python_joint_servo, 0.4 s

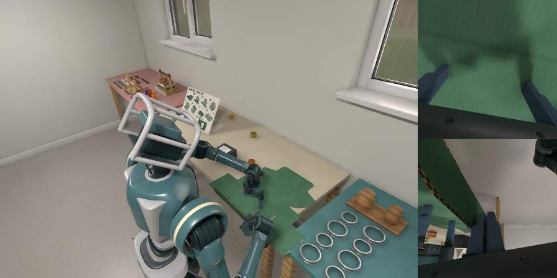R joints -4 24 -12 125 -124 85 -62, 339 -100 865, 16 66 -74, -98 2 -19, 2. L joints 70 10 -93 70 -107 77 -119, 495 17 815, 1 0 -100, -2 -100 0, 110. Torso joints 425. Base. Camera -149 -639 1829, 43 71 -55, 82 -56 -8
right.servo_j([-0.071, 0.418, -0.215, 2.189, -2.157, 1.478, -1.083])
right.gripper.move(0.002)
left.servo_j([1.225, 0.182, -1.627, 1.222, -1.863, 1.344, -2.082])
left.gripper.move(0.110)
torso.move(0.425)
base.move(0.000, 0.000, 0.000)

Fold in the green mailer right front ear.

right.servo_j([-0.166, 0.542, -0.151, 2.291, -2.157, 1.564, -1.015])
right.gripper.move(0.031)
left.servo_j([1.214, 0.180, -1.634, 1.214, -1.864, 1.335, -2.093])
